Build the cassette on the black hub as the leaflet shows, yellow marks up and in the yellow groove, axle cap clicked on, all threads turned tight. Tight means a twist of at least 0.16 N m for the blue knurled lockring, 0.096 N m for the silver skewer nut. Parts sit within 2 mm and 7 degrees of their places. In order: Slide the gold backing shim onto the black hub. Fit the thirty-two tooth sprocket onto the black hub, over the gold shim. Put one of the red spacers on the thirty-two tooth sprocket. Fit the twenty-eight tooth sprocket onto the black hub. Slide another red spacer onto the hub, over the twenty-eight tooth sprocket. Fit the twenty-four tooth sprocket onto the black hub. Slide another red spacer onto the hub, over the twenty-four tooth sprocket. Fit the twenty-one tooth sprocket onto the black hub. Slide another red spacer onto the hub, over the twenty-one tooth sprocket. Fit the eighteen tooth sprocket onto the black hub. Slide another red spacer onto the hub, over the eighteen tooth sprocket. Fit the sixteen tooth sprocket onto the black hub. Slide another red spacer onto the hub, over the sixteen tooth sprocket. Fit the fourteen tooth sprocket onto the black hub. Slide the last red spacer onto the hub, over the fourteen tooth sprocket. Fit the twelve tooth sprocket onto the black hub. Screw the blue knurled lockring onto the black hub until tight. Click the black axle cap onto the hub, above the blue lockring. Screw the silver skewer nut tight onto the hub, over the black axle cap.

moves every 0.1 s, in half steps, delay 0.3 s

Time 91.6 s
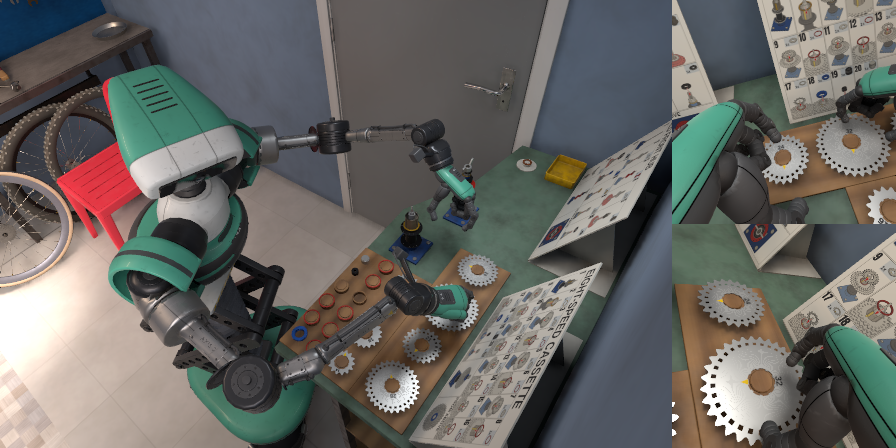C548 R541737389505597523599492511041t515509617i515585618m506544575r490540566l478539560e441699334 L548710430479592466415500553041t515492617i515415617m506456574r491460566l479461560e479699513

R489502484512538502500 L515550450500502498500
R488504486510538502500e488500490 L511552457500502500500
R489504484510538502500 L510554467500502500500
R488502486510536502500 L508554475
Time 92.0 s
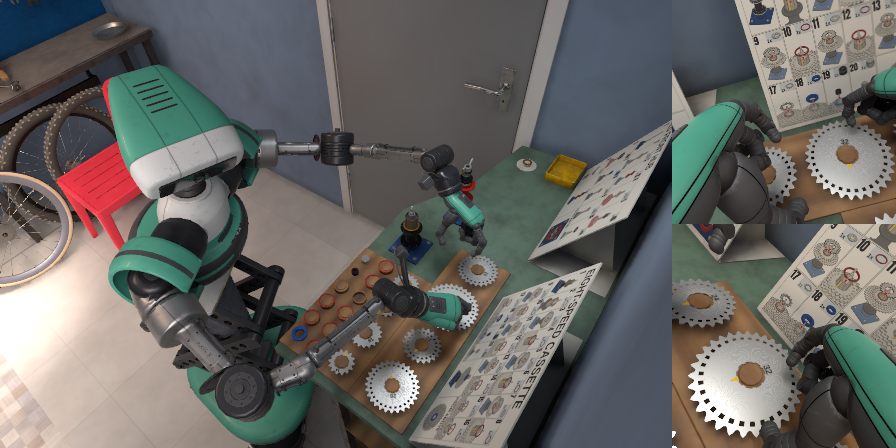C548 R539738386511595528598493484041t515509617i515585618m506544575r490540566l478539560e438701331 L552720418479592467416500555041t515492617i515415617m506456574r491460566l479461560e481701503

R488506486510534502500 L505554485500502498500
R490502486508532501500 L504546488
R491502490506526501500 L501538494
R493502495504518501500 L500530498
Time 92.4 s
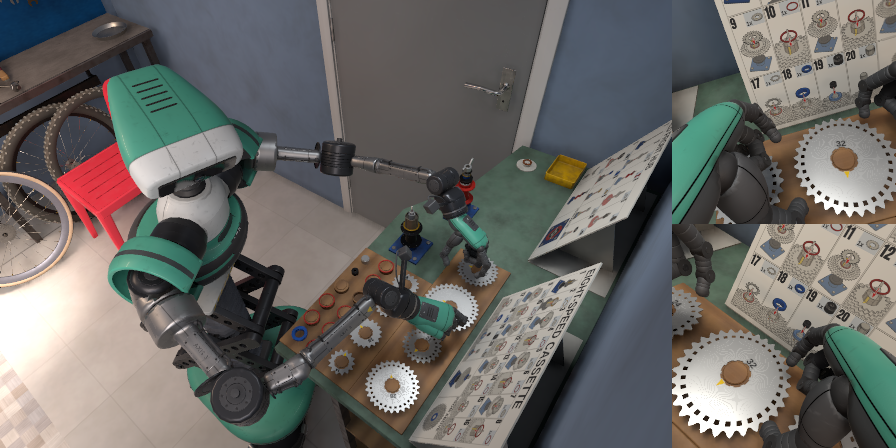C548 R537739383517594531592496460041t515509617i515585618m506544575r490540566l478539560e436702329 L554731412478592467417500556041t515492617i515415617m506456574r491460566l479461560e481704495

R496500497502510500500 L500516500
hold
L498500500
hold
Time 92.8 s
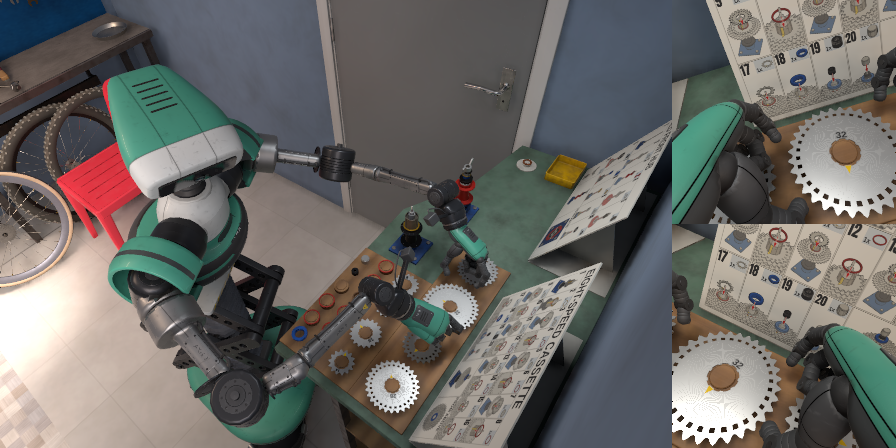C548 R535739381523592531583498444041t515509617i515585618m506544575r490540566l478539560e435703329 L554739411478592468418501557041t515492617i515415617m506456574r491460566l479461560e480708493

R500502500 L500502500
R500516500 L502514498
R500528500 L503526494
R502532500 L501530494500502500500
R502526500 L501524496
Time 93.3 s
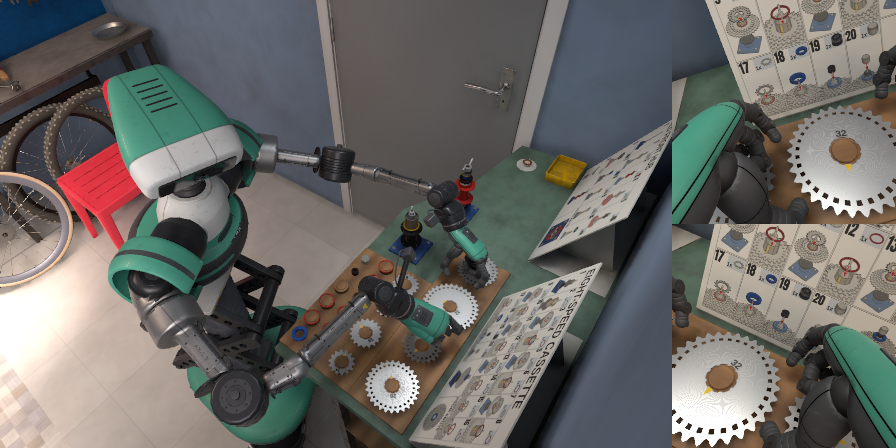C548 R535739381524592531582499442041t515509617i515585618m506544575r490540566l478539560e435703329 L554740411479592468418501557041t515492617i515415617m506456574r491460566l479461560e480708493

R502518502 L498516498
R501512504498500498500 L496512497
R503506507 L495506495
R503504509 L495502493
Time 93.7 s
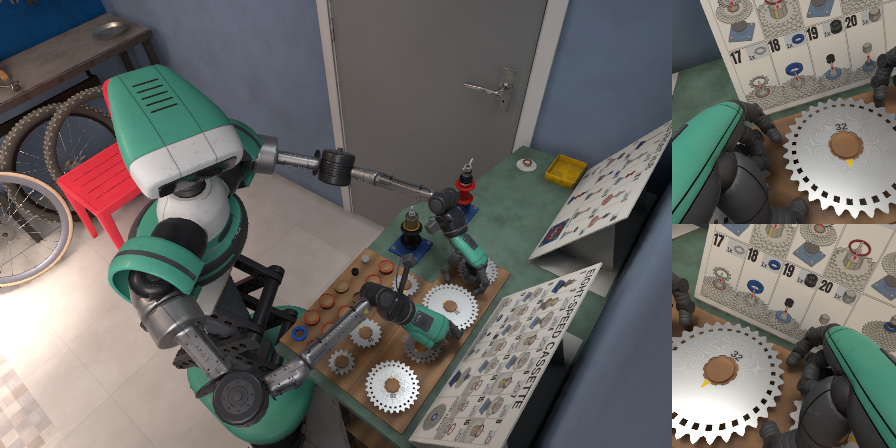C548 R536745381523592531582499442041t515509617i515585618m506544575r490540566l478539560e435706330 L555745410478592468418501557041t515492617i515415617m506456574r491460566l479461560e479710492

R505506507
Rt502499501 Lt501500500
R502506502 Li500500501
Rt503499501 L500502498
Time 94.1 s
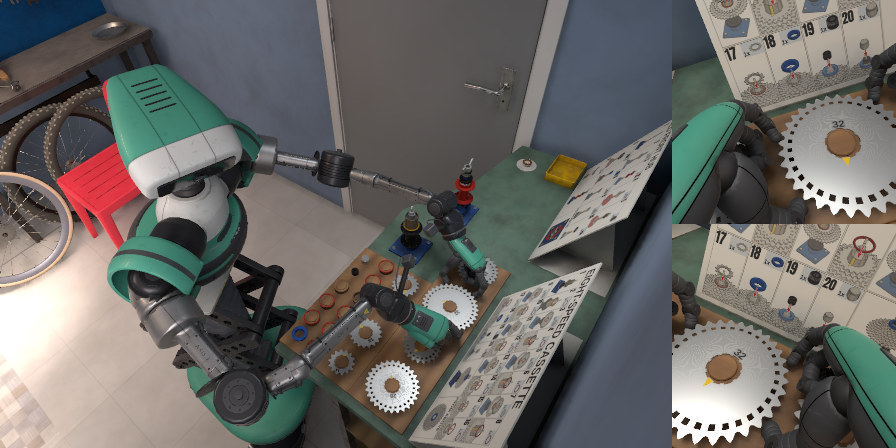C548 R536746381524592531582498442040t514509616i515585618m506544575r490540566l478539560e435706331 L554747409478592468418501557041t514492617i515415617m506456574r491460566l479461560e479710491

R502506502500502500500
R503506505500504500500t504499501 L498502498t501500500
R503506507500504500500 L498502498498498500500
hold
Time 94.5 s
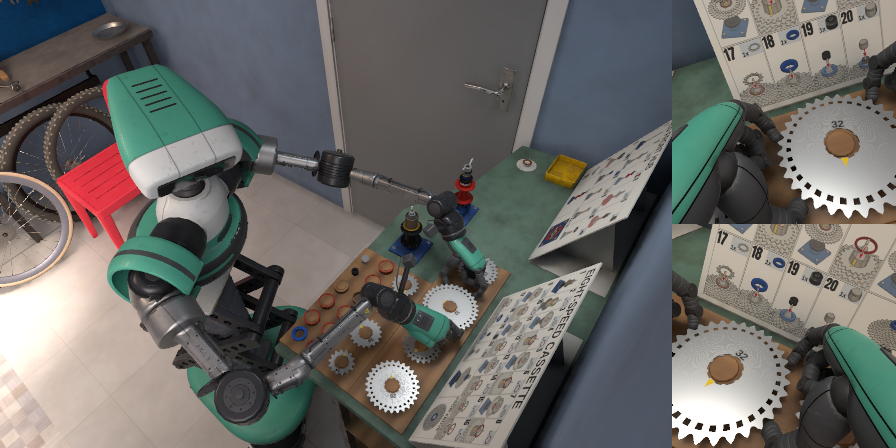C548 R536746382524592531582498442041t513509617i515585618m506544575r490540566l478539560e435706331 L554747409478592468418500557041t515492617i515414618m506456574r491460566l479461560e479710491

R501504504500502500500
hold
Rt502498500
hold
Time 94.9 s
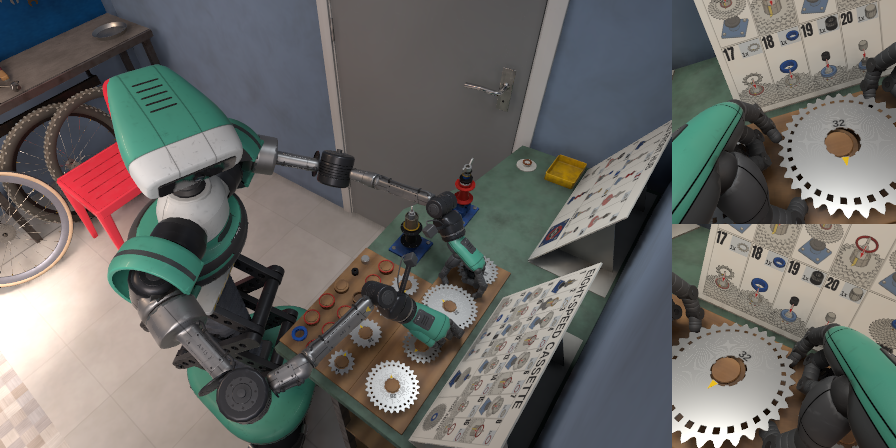C548 R537746382524592531581499441041t515509617i515585618m506544575r490540566l478539560e436707331 L553747408478592467418501557040t515491617i515415618m506456574r491460566l479461560e479711492

R499504504500498500500 L501502506500498498500
R499502504502496502500t500499500 L502502511t501501500
R498502502t500499501 L502502511498498498500
R496500499500498500500t499499501
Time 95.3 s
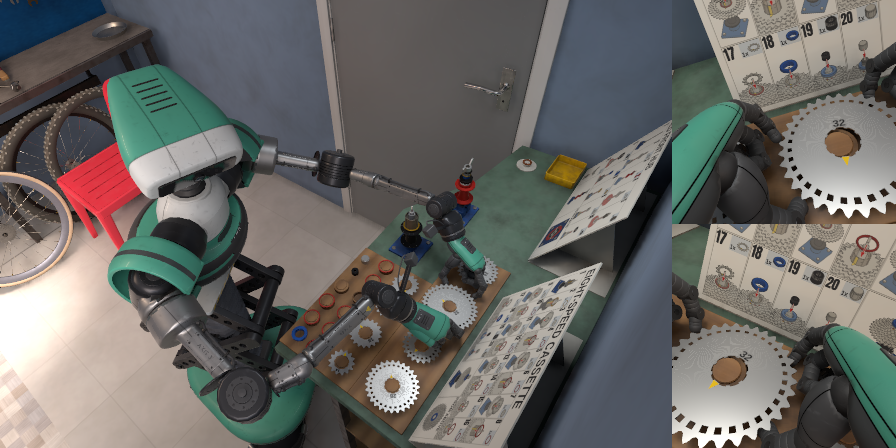C548 R537746382524592531581499441041t517508617i515585618m506544575r490540566l478539560e436707332 L553747408478592467418501557040t515491617i515415618m506456574r491460566l479461560e479711492

R496500497e497492493
R497502495t498498500 L502502502t498502501
R495502491t497498500 L503502507
R493502491 L505500509t496502501
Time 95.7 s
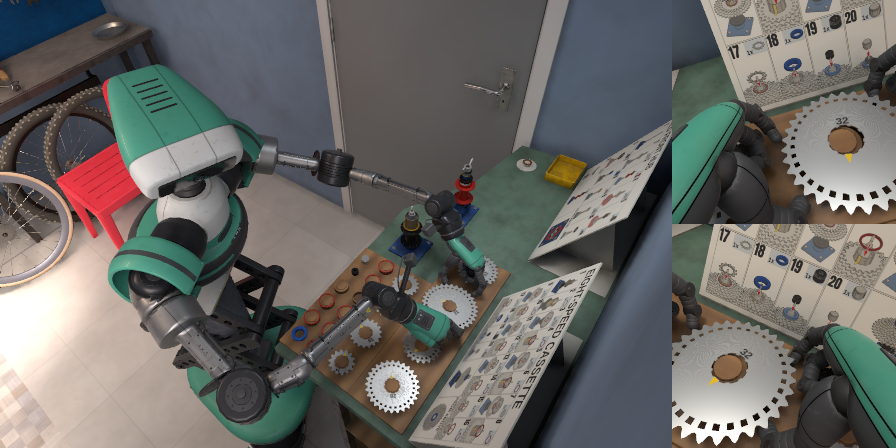C548 R536746383523592532582500443041t518509617i515585618m506544575r490540566l478539560e436707331 L554747410480592467417502556040t517491617i515415618m506456574r491460566l479461560e479712493

R495502493t496499500 Lt496502500
Rt495500499 Lt495502500
L502502502
Lt495502500
